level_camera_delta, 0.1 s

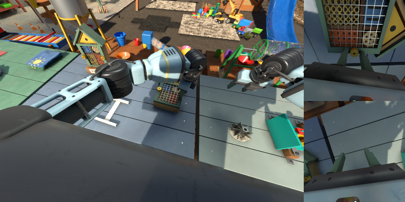R 437 393 347, 12 94 33, 95 -1 -32, 59. L 170 452 354, 0 100 -1, 51 0 86, 34. Base. Head 15 56. Camera 531, 0 83 56, 100 0 0

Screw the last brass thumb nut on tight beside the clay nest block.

R500500500 L500500500500495500500 B500500500 E500500
